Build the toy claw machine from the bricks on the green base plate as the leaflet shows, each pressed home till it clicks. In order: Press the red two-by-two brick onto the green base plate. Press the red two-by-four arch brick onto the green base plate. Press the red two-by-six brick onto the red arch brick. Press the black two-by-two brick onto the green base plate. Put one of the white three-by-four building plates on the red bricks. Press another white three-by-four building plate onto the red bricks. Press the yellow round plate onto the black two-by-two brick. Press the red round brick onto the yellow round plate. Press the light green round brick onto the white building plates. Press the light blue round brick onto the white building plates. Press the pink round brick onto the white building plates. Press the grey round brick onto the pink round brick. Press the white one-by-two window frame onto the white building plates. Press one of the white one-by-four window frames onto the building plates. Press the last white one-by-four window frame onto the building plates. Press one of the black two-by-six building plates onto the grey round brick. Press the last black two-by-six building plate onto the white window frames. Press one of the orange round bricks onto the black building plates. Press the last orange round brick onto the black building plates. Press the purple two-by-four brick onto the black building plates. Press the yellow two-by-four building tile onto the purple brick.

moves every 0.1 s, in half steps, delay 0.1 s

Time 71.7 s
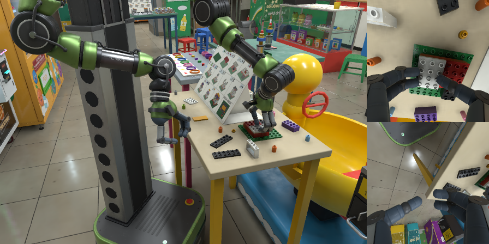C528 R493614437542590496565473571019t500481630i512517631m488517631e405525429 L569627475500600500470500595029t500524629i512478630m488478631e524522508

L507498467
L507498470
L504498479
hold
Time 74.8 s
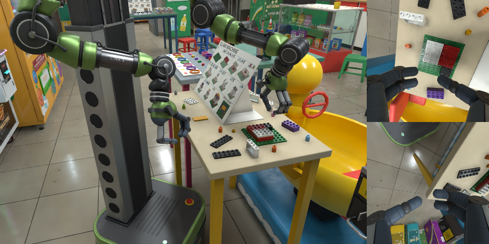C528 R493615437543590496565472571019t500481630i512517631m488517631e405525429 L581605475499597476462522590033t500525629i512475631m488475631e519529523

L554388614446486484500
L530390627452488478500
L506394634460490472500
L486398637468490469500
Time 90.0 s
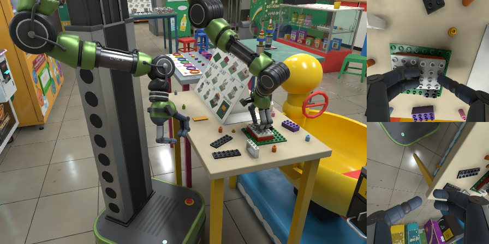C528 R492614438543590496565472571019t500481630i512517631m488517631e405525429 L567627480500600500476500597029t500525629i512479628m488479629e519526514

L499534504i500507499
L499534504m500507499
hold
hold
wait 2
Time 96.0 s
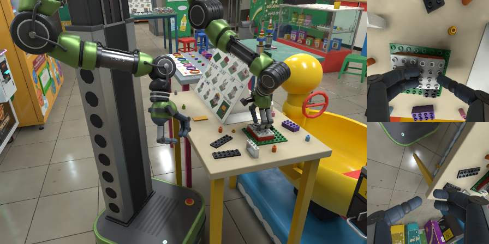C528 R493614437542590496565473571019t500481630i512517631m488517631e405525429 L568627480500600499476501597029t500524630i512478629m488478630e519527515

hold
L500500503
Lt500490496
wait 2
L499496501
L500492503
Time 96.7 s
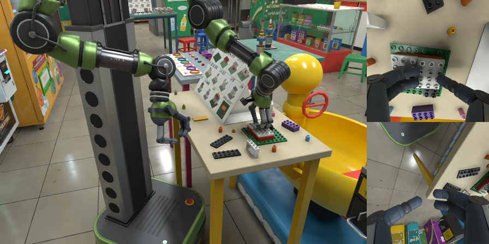C528 R493614437543590496565473571019t500481630i512517631m488517631e405525429 L568626480500600500476500597029t500524630i512478630m488478630e518527515

L500496503
L501502501
hold
L501502501
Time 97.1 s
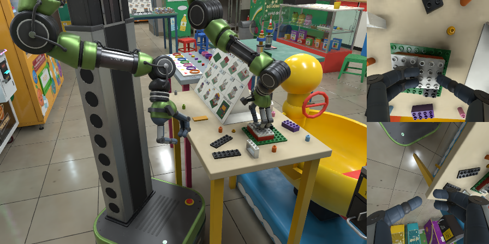C528 R493614437543590496565473571019t500481630i512517631m488517631e405525429 L568626480500600500476500597029t500524630i512478630m488478630e519527515

L500502500
hold
L497500500
hold
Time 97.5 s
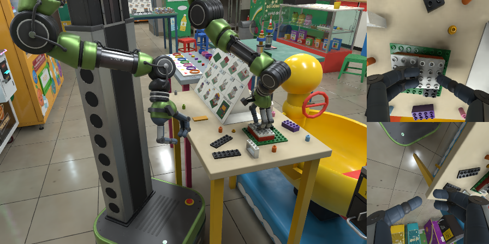C528 R493615437543590496565473571019t500481630i512517631m488517631e405525429 L568627480500600499476501597029t500524630i512478630m488478630e519527515

L496500501
L494500503
L496498504
Lt500489495i500507498m500508497
L501498504t500490495m500507497
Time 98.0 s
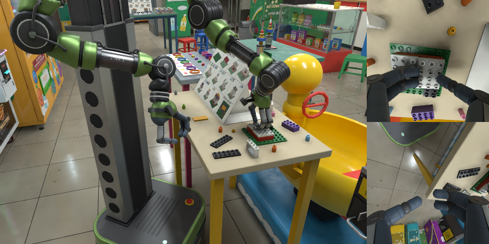C528 R493615437543590496565472571019t500481630i512517631m488517631e405525429 L568627480500600499476501597029t500524630i512478630m488478630e518527515

hold
hold
L503500500
L500498500
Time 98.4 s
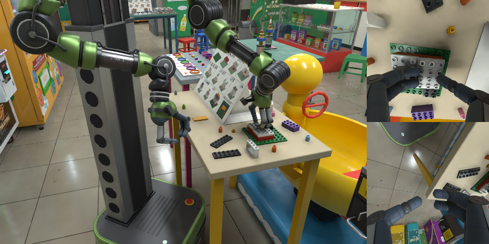C528 R493615437543590496565473571019t500481630i512517631m488517631e405525429 L568627481500600499476500597029t500524630i512478630m488478630e518527515

L499500499
L497506500
L497512500
L497516503
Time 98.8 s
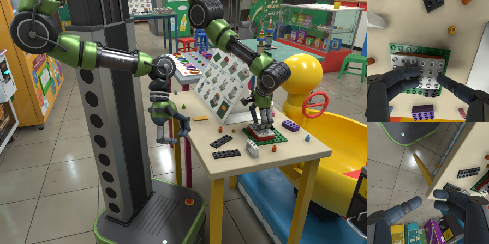C528 R493615437543590496565473571019t500481630i512517631m488517631e405525429 L568627480500600499476500597029t500524630i512478629m488478630e519527515

L497524503t500489495m500507497
L497530503t500487494i500507498m500508497
L497534503t500486494i500508499m500508498
L496534504
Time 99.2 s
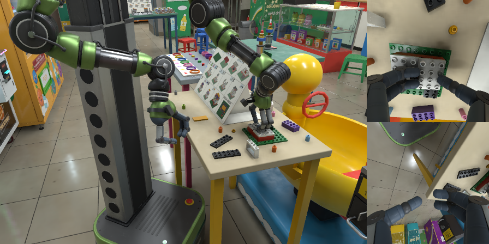C528 R492614438543590496565472571019t500481630i512517631m488517631e405525429 L568628480501600500476500597030t500526628i512479628m488479628e521525513

hold
Li500507500
hold
hold
hold
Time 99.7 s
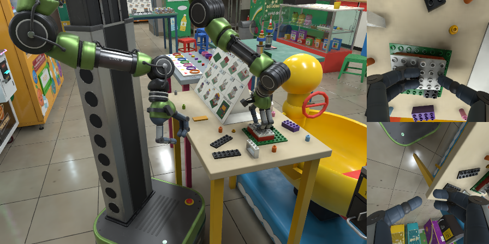C528 R492615438543590496565472571019t500481630i512517631m488517631e405525429 L568628480501600500476501597030t500526628i512479627m488479628e521526513

hold
L496518504
L496506504
L496500504
L497496503
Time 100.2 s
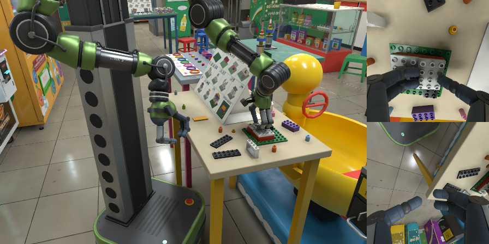C528 R493615437543590496565472571019t500481630i512517631m488517631e405525429 L568627480500600499476501597029t500525629i512479629m488478629e519527515

L497494503
Li500508498
Lt500488495i500507498m500507498
Lt500490496i500506498m500507498
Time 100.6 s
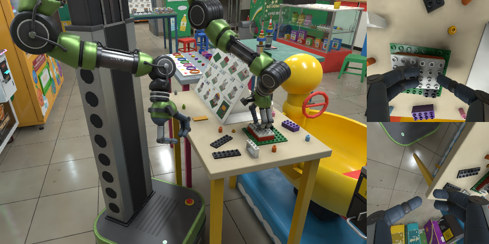C528 R493614437543590496565473571019t500481630i512517631m488517631e405525429 L568627480500600499476501597029t500524630i512478630m488478630e519527515

hold
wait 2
L500494503
L500492503
L500496503
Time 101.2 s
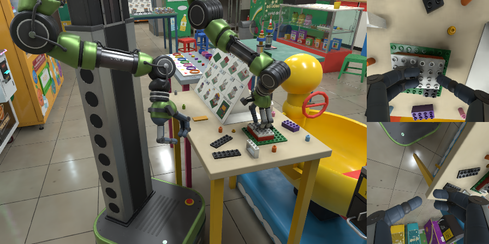C528 R493614437543590496565473571019t500481630i512517631m488517631e405525429 L568626480500600500476500597029t500524630i512478630m488478631e518527516

L501502501500502500500
L501506501
hold
L500502500
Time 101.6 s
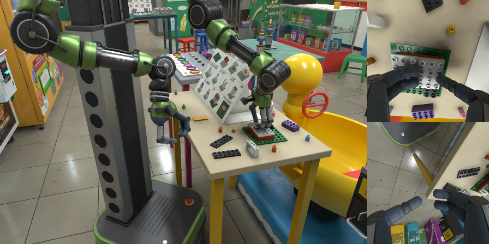C528 R493614437543590496565473571019t500481630i512517631m488517631e405525429 L568626480500600500477500597029t500524630i512478630m488478631e519527515

hold
L497500500
hold
L496500501
L494500503
